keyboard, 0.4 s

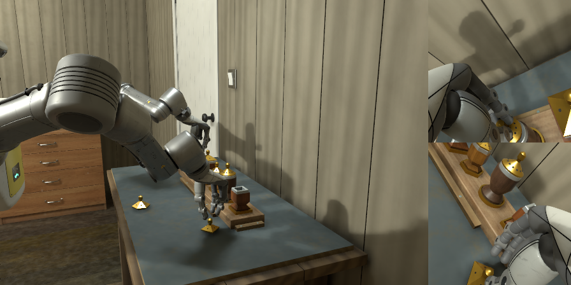R -17 400 921, 0 100 0, 64 0 77, 27, tips 15 29 134, 26 72 135, 6 72 135, -11 43 71. L -60 318 1361, 1 100 2, -82 2 -58, 4, tips 16 -37 134, 26 -54 136, 7 -61 135, -11 -46 60. Base. Camera 1295, 0 21 98, 100 1 0

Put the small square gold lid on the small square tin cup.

R> f20 x13 thumb 1 6 0 index 0 -7 0 middle 0 -7 0 L> f7 x4
